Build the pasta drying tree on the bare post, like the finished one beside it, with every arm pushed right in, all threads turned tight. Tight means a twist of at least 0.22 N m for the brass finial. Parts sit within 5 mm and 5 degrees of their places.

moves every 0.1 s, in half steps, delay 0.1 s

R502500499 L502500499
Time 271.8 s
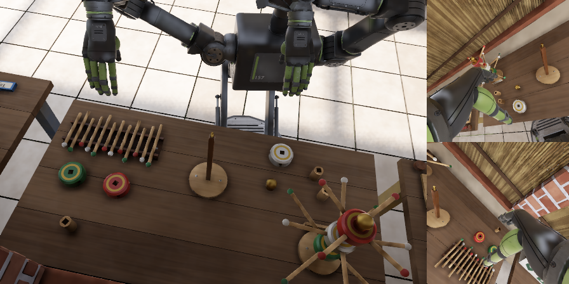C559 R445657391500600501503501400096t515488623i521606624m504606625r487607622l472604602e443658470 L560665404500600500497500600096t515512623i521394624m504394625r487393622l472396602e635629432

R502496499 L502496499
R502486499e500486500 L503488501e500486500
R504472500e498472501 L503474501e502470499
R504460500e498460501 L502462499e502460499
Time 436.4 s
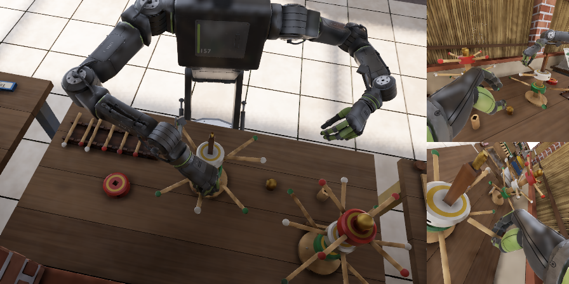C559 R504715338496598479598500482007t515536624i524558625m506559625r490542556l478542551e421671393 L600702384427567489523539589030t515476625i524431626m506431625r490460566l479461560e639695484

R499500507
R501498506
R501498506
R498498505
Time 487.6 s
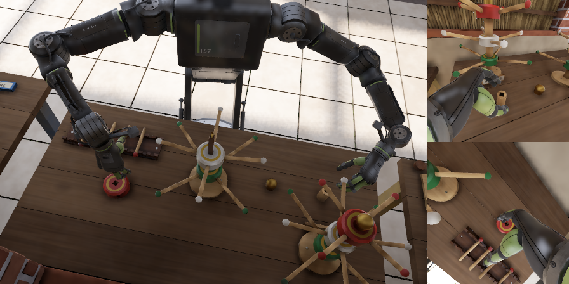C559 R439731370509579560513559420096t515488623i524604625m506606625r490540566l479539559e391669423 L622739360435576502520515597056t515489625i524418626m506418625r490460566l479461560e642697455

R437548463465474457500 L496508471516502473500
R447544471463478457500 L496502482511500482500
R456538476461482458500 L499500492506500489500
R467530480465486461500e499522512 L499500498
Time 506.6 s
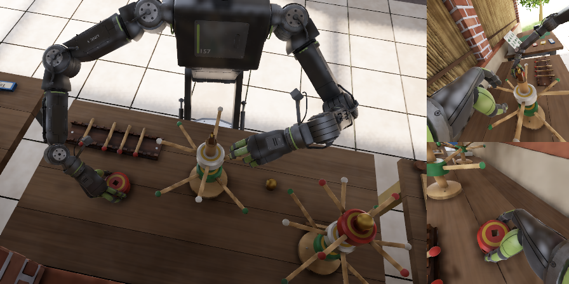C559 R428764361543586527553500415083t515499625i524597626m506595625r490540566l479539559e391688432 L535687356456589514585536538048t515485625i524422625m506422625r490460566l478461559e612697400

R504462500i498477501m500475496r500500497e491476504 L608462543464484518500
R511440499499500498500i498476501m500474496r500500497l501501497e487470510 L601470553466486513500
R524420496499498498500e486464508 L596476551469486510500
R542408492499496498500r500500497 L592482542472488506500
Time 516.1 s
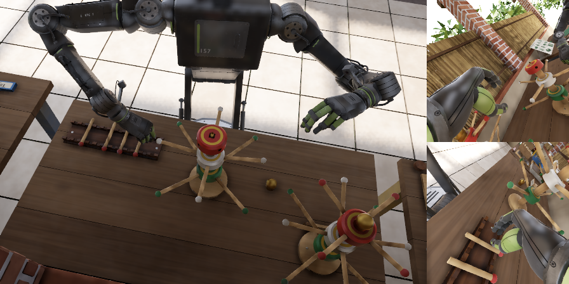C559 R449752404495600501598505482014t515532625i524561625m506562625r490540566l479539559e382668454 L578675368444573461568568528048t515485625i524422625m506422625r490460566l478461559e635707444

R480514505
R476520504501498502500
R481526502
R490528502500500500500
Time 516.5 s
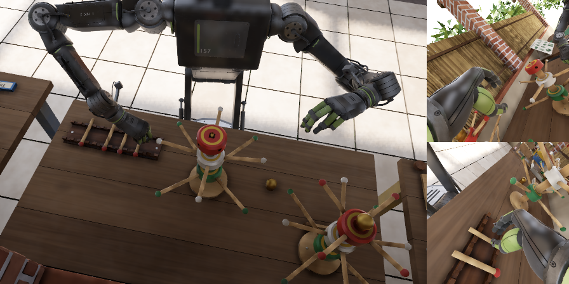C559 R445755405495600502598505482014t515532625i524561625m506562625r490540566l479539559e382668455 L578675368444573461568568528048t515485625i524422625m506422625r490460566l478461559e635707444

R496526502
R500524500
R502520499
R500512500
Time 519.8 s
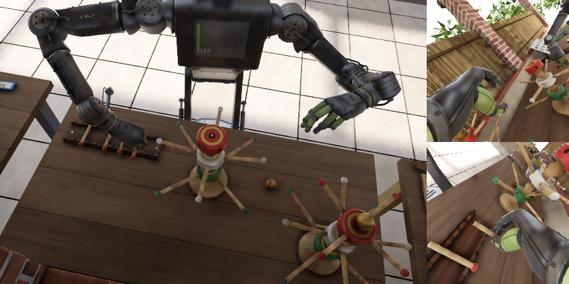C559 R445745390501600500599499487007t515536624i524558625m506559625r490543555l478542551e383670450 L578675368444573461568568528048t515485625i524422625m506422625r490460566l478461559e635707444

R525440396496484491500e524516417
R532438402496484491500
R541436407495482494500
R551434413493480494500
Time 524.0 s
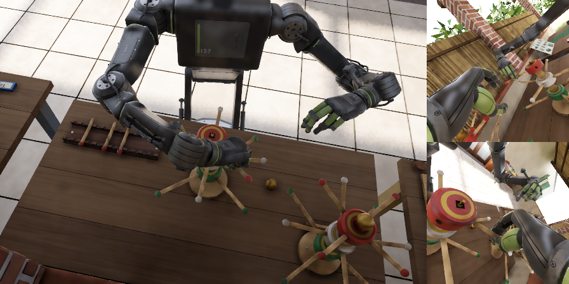C559 R525692346526596493579483559007t515536624i524558625m506559625r490543555l478542551e445665383 L578675368444573461568568528048t515485625i524422625m506422625r490460566l478461559e635707444

R495498509
R494498507
R496498506
R496498506
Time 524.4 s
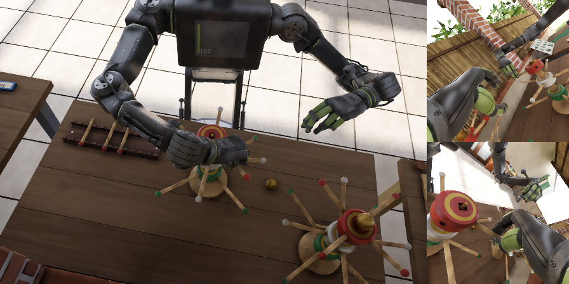C559 R525692347526596493579483559007t515536624i524558625m506559625r490543555l478542551e443665383 L578675368444573461568568528048t515485625i524422625m506422625r490460566l478461559e635707444

R496498506
hold
hold
hold
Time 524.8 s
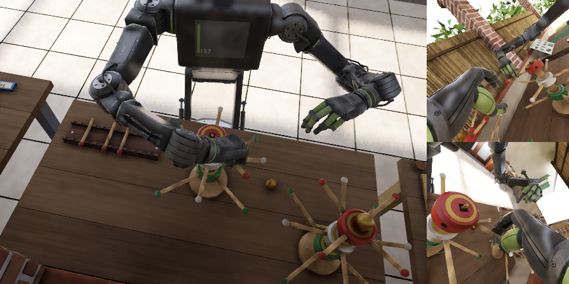C559 R524691347526596493579483559007t514536624i524558625m506559625r490543555l478542551e442665383 L578675368444573461568568528048t515485625i524422625m506422625r490460566l478461559e635707444

R500500500
R503500497
R503500497
hold
hold
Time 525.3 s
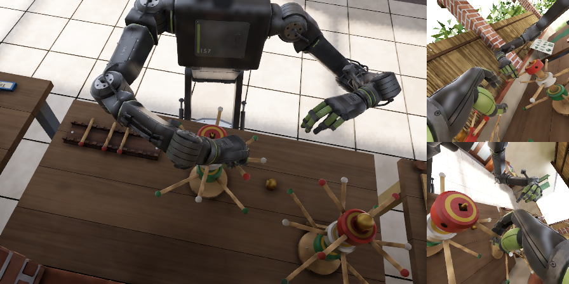C559 R525692347526596494579483559007t515536624i524559625m506559625r490543555l478542551e444665383 L578675368444573461568568528048t515485625i524422625m506422625r490460566l478461559e635707444

hold
Rt500514496m500494498
hold
hold
R498500501t500507498i499496499m499497499
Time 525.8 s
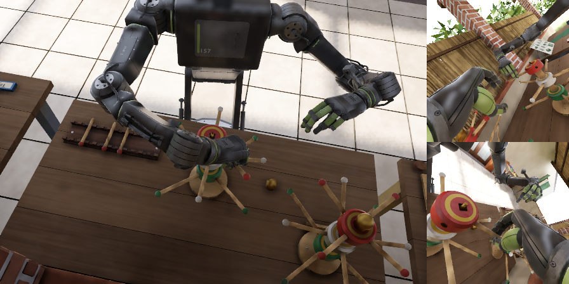C559 R525692347526596493579483559007t515537625i525559625m507559625r490543555l478542551e444665383 L578675368444573461568568528048t515485625i524422625m506422625r490460566l478461559e635707444

R496500502t500501500i500499500m500499500
Rt500498500i500501500m500501500
Rt500496499i500503499m500503499
Rt500494499i500505499m500505499r500499501l500500501
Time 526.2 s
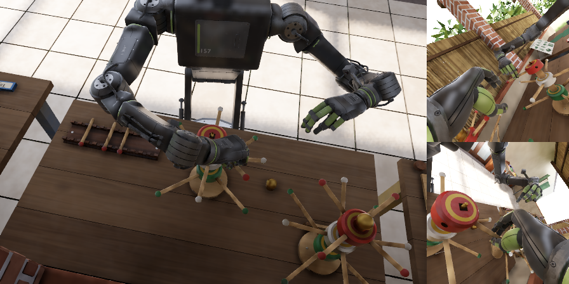C559 R525692347526596493579483559010t515535625i525560626m507560626r490543555l478542551e443665383 L578675368444573461568568528048t515485625i524422625m506422625r490460566l478461559e635707444

Ri499505500m500505500r500498504l500499504
Rt500497500i499502500m500502500l501497504
Rr500498506l500499504
Ri500499500r500500504
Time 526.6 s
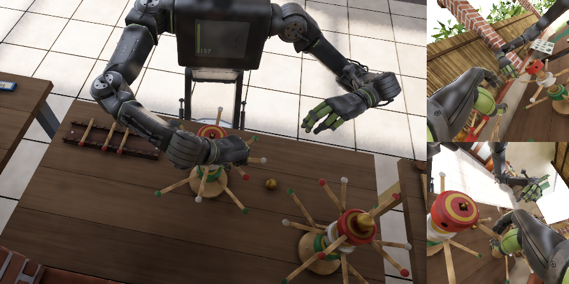C559 R525692347526596493579483559020t515530624i524564625m507564625r490541559l478540554e443665383 L578675368444573461568568528048t515485625i524422625m506422625r490460566l478461559e635707444

Rr500500503l500500502
Rr500500502
Rr500500502l500500502
R497498503t500495500i500505500m500505500r500500502l500500502 L498500501t500495500i500505500m500505500
R497494503r500500502 L496500495501500497500
R495488504l501500501 L494500487503498497500t500495500i500505500
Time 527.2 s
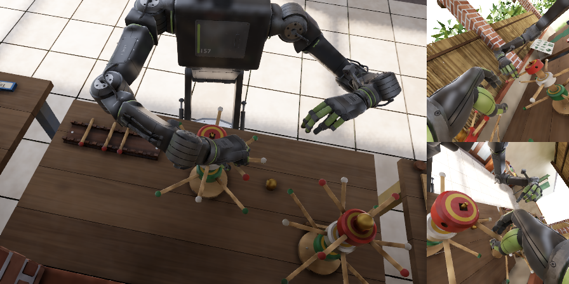C559 R524692347526596493579483559021t515529624i524565625m507565625r490541564l478540558e443665383 L578675368444573461568568528046t515484625i524423625m506423625r490460566l478461559e635707444

R489474505i500502500l501500501 L487502471504496494500t500495500i500505500m500504500
R478462510500502500500t500506500i500495500m500496500l501499501 L479504454507496490500t500496500m500504500
R459460516500506500500t500505500i500495500 L473510442509494487500t500495499m500502500
R441468525503510501500t500505500i500495500m500496500 L467518438510494484500t501482496i499509498m500508498r500499498l500500498
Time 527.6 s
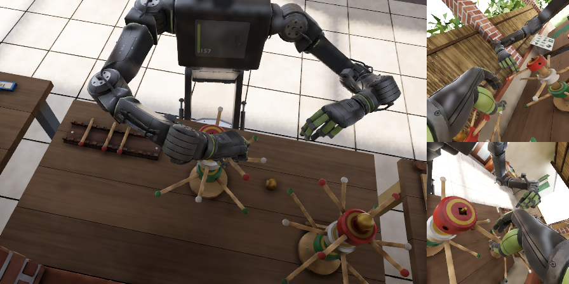C559 R522686348526596493579483558028t515526624i524568625m507568625r490541566l479539559e441663383 L575676361448577463571563532033t515478625i524430625m506429625r490460566l478461559e637702438

R420478536504514500500t500504500i500496500m500496500e414490533 L463526438509492481500t500493498i499504499m500503499r500500499l501500500e496486462
R404488544504518500500t500503500i500498500m499499500 L459532435511492475500t500503501i500499501m500500501r500500501e476480428
R396500552503520503500m500497500 L453536431514492472500i500495501r500500501l500500501
R395512554503520503500t500503499i499498499 L447542427516490467500
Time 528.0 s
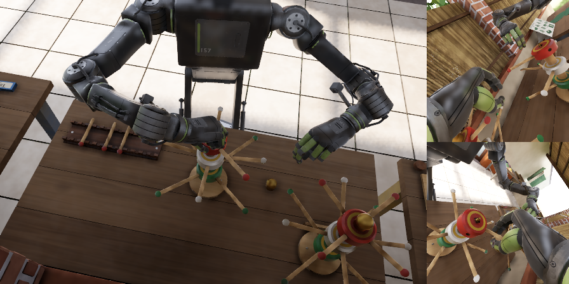C559 R506681355524597492585483549016t515532624i524562625m507563625r490541566l479539560e423661391 L569682347462586467577550541020t516469623i523434625m506433624r490460565l479461559e634696424

R399520557503518503500t500499500i499500500m500501500e401510578 L444546429518490461500m500499500
R402534560504518505500t500499500i500500501m500499500e408508588 L441548428519490456500
R407544562504518505500 L437546434521488451500
R412550562502518505500i501500500m500499500 L436540441521488449500
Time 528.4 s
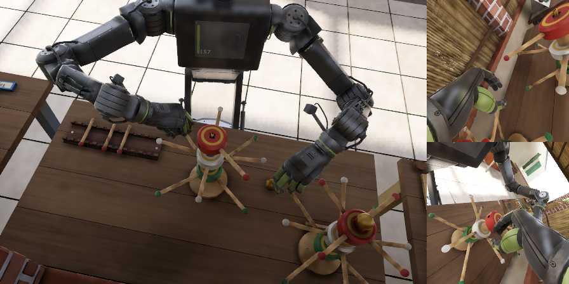C559 R483686367520598491592484536015t515532624i523562625m506563625r490541566l479539560e401664408 L558693331490597479583520551029t515475625i523431625m506431625r490460566l478461559e620691403

R416560562502518505500 L442534454520488451500
R423568562503516507500 L453526469518490457500
R428574559503516507500 L466526489511492471500
R434578557503516507500 L480528505506496484500
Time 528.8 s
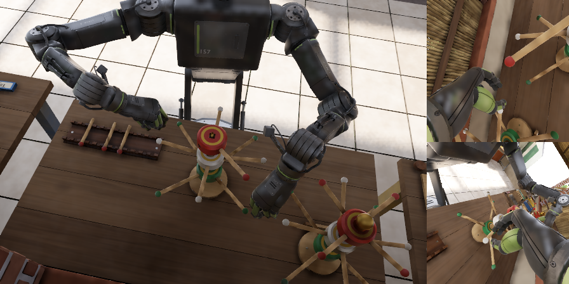C559 R465699381515598490597487523015t515532624i524562625m506561625r490541566l479539560e387667432 L546701321526597495579482558029t515475625i523431625m506431625r490460566l478461559e599680387

R440584556503516507500 L493532514
R443588554502516510500 L495532518
R448590550504518509500 L498532519
R450592549504518509500 L499526516
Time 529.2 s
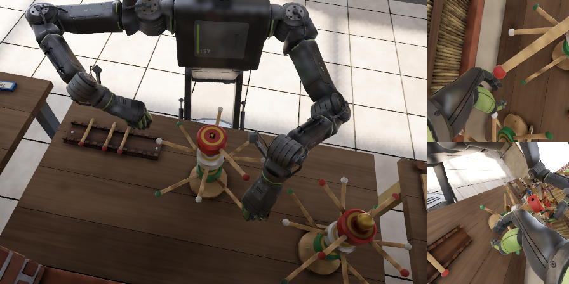C559 R450717393508599491599493510015t515532624i524562625m506561625r490541566l479539560e382665453 L544707323533595498577475559029t515475625i523431625m506431625r490460566l478461559e596682386

R453598546507520510500 L501518511
R456600540507522510500 L501510506
R463592530509522509500
R471580524509520509500
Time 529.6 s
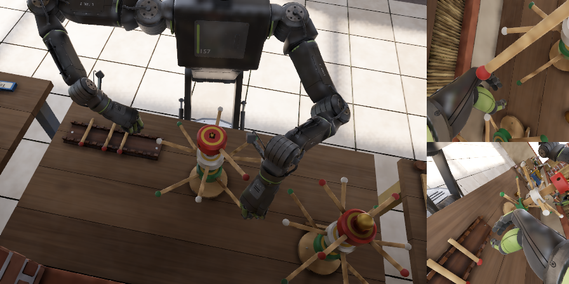C559 R439739403500600495600500494015t515532624i524562625m506561625r490541566l479539560e382661463 L543711325533595498577475559029t515475625i523431625m506431625r490460566l478461559e597685387

R482556515507516506500 L501500502
R490530507503510503500
R497512503
R501502502501502502500
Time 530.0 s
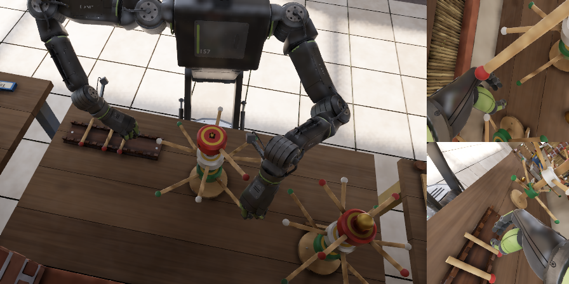C559 R434752407496600501598505483015t515532624i524562625m506561625r490541566l479539560e382662462 L543712325532595498577475559029t515475625i523431625m506431625r490460566l478461559e597685387

hold
hold
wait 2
R503500501
R504500500 L503500503
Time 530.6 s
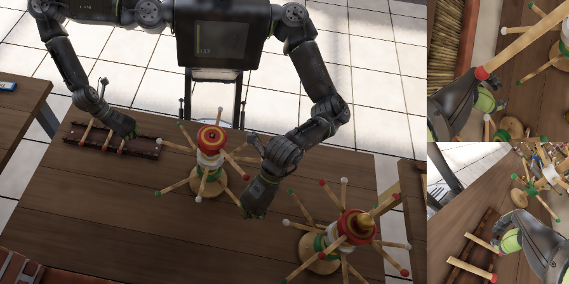C559 R434752407495600501598505482015t515532624i524562625m506561625r490541566l479539560e382662462 L543712325532595498577475559029t515475625i523431625m506431625r490460566l478461559e597685387

hold
hold
hold
L498498505
L493496510
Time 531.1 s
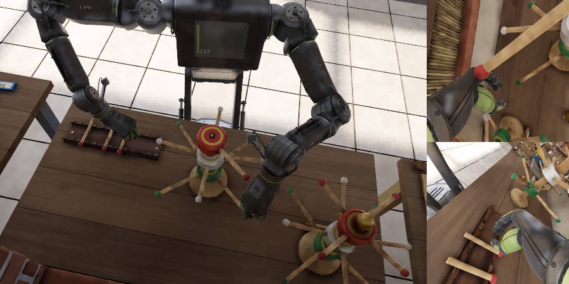C559 R435752407495600501598505482015t515532624i524562625m506561625r490541566l479539560e382663462 L544712325532595498577475559029t515475625i523431625m506431625r490460566l478461559e598685387

L491496515
L489500518
L489502520
L490504522
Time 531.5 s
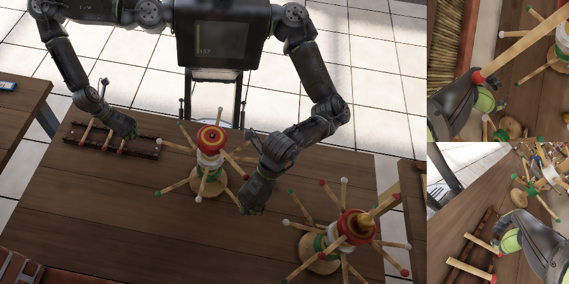C559 R435752407495600501598505482015t515532624i524562625m506561625r490541566l479539560e382663462 L542711328532595498577475559029t515475625i523431625m506431625r490460566l478461559e598686388

L492504521
L487504524
L484504527
L482504528
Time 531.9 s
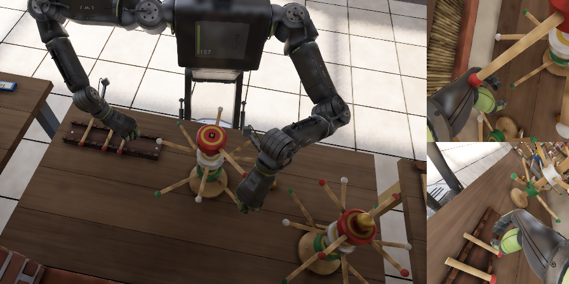C559 R435752406495600502598505482015t515532624i524562625m506561625r490541566l479539560e382663462 L540712331531595500576475560029t515475625i523431625m506431625r490460566l478461559e598687388

L484504527
L486504526
L488504521
L490504518
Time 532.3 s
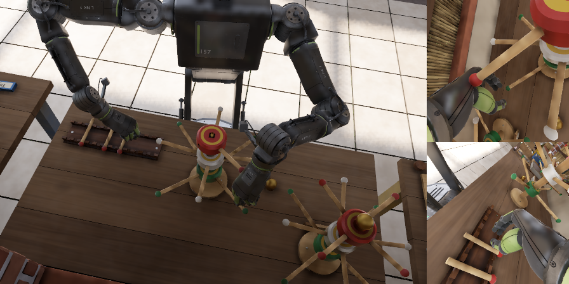C559 R435752407495600501598505482015t515532624i524562625m506561625r490541566l479539560e382663462 L538713335531595501576475559029t515475625i523431625m506431625r490460566l478461559e598688389

L491502513
hold
hold
hold
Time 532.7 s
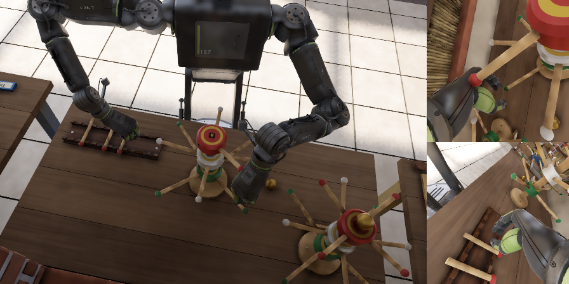C559 R435752406495600502598505482015t515532624i524562625m506561625r490541566l479539560e382662462 L538713336530595502576475559029t515475625i523431625m506431625r490460566l478461559e598689389

hold
R493502503 L493500508
R487506506 L495498504
R477514508 L502494495
R473520508 L507484486
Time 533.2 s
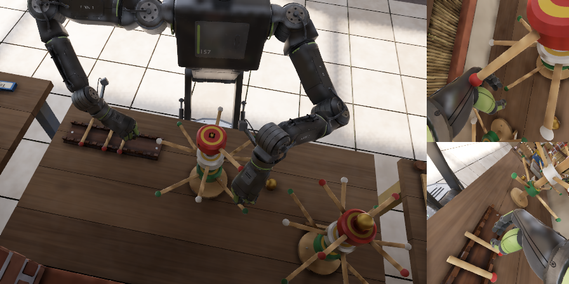C559 R434752407495600501598505482015t515532624i524562625m506562625r490541566l479539560e382662462 L538713336530595502577475559029t515475625i523431625m506431625r490460566l478461559e598689389

R480524505 L510462478492502497500
R490526502 L513446476495500502500
R498526501 L528438489495502513500
R501526502 L547440507495502527500
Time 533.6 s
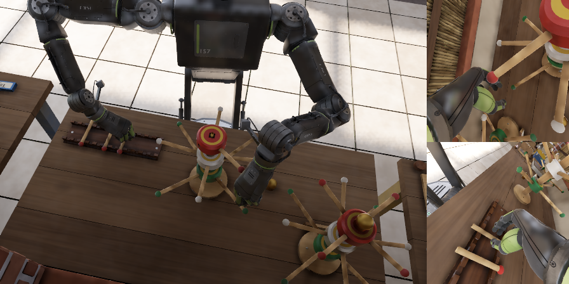C559 R429758408495600501598505482015t515532624i524562625m506562625r490541566l479539560e382663462 L539705332531595498577476559029t515475625i523431625m506431625r490460566l478461559e598684387

R503518503 L573448530490504542500e593514554
R503510501t500504500i500495500m500496500 L590454549487504550500
R503504501 L595456564483504550500
Rt500504500i499494500m500495500 L587458570482506543500
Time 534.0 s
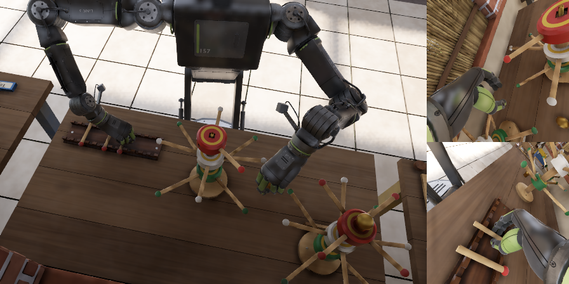C559 R429762408495600501598505482013t515532624i524561626m506561625r490541566l479539560e382664459 L553693337503600491582503558029t515475625i523431625m506431625r490460566l478461559e616687398

Rt499500500i499499500m499500500 L577460573482506539500
Rt500505499i499497499m500498499 L567468570483504536500
Rt501510497i499495498m500496498r500500497l500500498 L560476565484502533500
Rt502513495i499493497m500494497l501500497 L552484560486504528500e536518602
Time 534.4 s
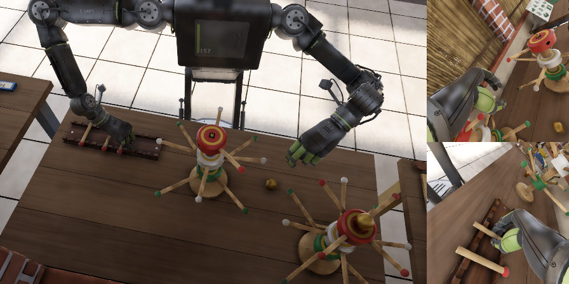C559 R429762408495600501598505482010t515534624i524558626m506559625r490541566l479539560e382665459 L569684351473594477578535552029t515475625i523431625m506431625r490460566l478461559e636692423

Rt502512496r500500497 L547492555488504527500e509544588
Rt501512496i499492497m499493497r500500497l501501497 L546500554489504529500e489564577
Rr500500497 L547512551489504529500
Rr500500497l500500498 L545520545489504529500
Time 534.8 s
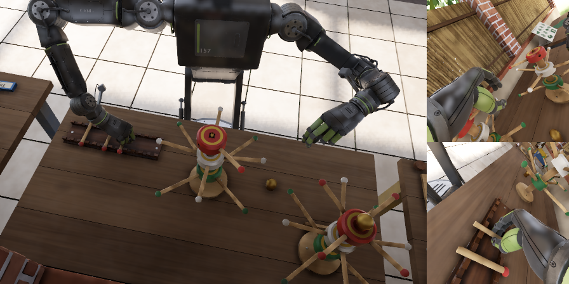C559 R429762408495600501598505482007t515536624i524558625m506558625r490541562l479539556e382665459 L579681363453583469569556545029t515475625i523431625m506431625r490460566l478461559e639700444

Rm500494498r500500497l500500498 L532518532493502523500
L519514518497502512500
Rr500501497l500501498 L510510507500502504500
hold
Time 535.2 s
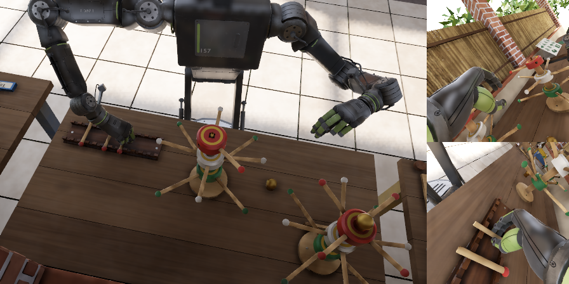C559 R429762408495600501598505482007t515535624i524558625m506558625r491540559l479539553e382665459 L586684371440572464560569540029t515475625i523431625m506431625r490460566l478461559e632712453

hold
Rr499501499l500501499
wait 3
R498502501 L498502501
hold
hold
L500500500
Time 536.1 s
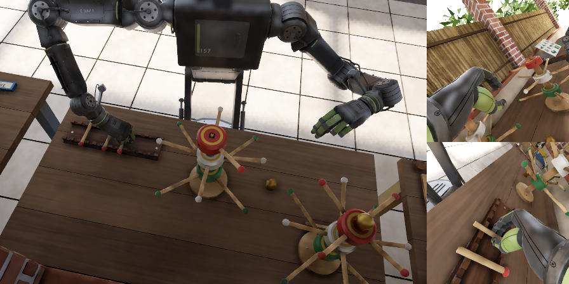C559 R429762408495600501598505482007t515536624i524558625m507558625r490542556l478541551e382665459 L587685371440572465560570540029t515475625i523431625m506431625r490460566l478461559e632713453

hold
R498498501
R498492501
R499478498
R500458496
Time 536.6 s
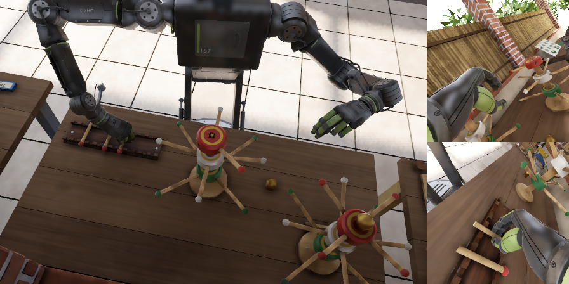C559 R429761408495600501598505482007t515535624i524557625m507558625r490542556l478541551e382664460 L587684371440572465560570540029t515475625i523431625m506431625r490460566l478461559e632713453

R503440488502508504500
R505430473507518506500
R508420459510528508500
R511414447514536511500
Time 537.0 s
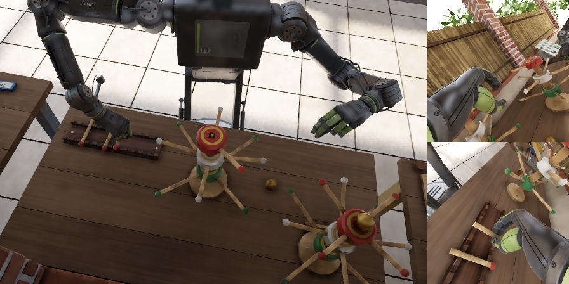C559 R430747404492600505596509473007t515535624i524557625m507558625r490542556l478541551e382660463 L587684371440572465560570540029t515475625i523431625m506431625r490460566l478461559e632713453

R517410442517544514500
R524408443519548513500
R531408448519552513500
R537410457519556513500
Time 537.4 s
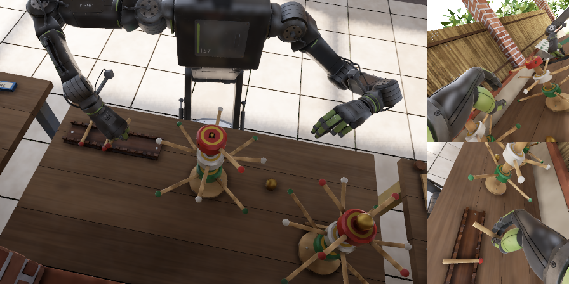C559 R434726392486597521580523445007t515535624i524557625m507558625r490542556l478541551e382663458 L587684371440572465560570540029t515475625i523431625m506431625r490460566l478461559e632713453

R547412468517560514500e510512421
R555420477517560514500e515500416
R561428490517560512500t502512497i498493498m499493497r500501499l500501499 L500500500
R566436501514560511500
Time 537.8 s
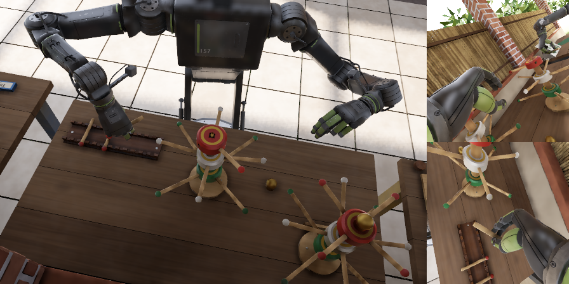C559 R445707386490591539547539421007t515535624i524557625m507558625r490542556l478541551e384666441 L587684371440572465560570540029t515475625i523431625m506431625r490460566l478461559e632713453

R569446511509560511500
R570454519508560512500
R571462525508560512500
R570470528505560511500e550458427
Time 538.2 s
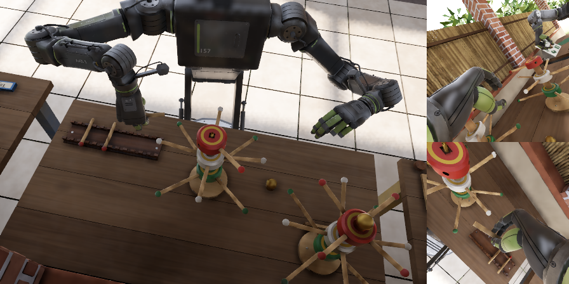C559 R460695388502588547504547412007t515535625i524557626m506557625r490543556l478542551e391663423 L586684370440572465560570540029t515475625i523431625m506431625r490460566l478461559e632713453

R569476530501558513500e554432436
R567480531500558515500e559416442
R562484529501560517500e570404451
R555488525499560518500e577396463
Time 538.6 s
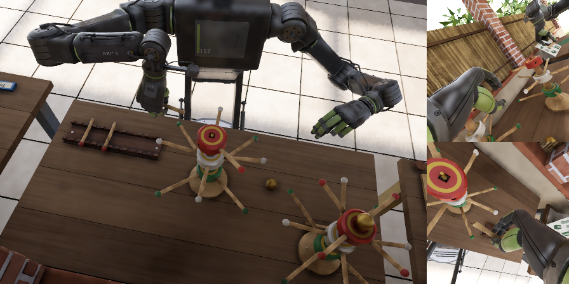C559 R476690394513589545461546420007t515535625i524557626m506557625r490543556l478542551e403650408 L587685370440572465560570540029t515475625i523431625m506431625r490460566l478461559e632713453

R551490521498558519500e581398474
R546494514498556519500e585406483
R540500501500546515500e577428491
R532508488501532511500e561458490
